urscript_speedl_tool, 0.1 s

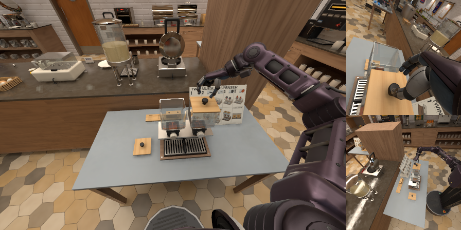R 140 292 413, -20 97 -13, -89 -13 44, 39, tips 13 14 104, 20 65 106, 6 65 106, -8 34 55, -18 33 50. Base. Head -14 46. Camera 711, 0 72 70, 100 0 0

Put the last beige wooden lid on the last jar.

speedl(in_tool([0.092, 0.155, 0.026, -0.08, -0.03, 0.29]), a=5)
rq_move(131)
set_thumb([0.000, 0.000, 0.000])
set_index([0.000, 0.000, 0.000])
set_middle([0.000, 0.000, 0.000])
set_ring([0.000, 0.000, 0.000])
set_little([0.000, 0.000, 0.000])
set_base([0.000, 0.000, 0.00])
set_head([0.00, 0.00])
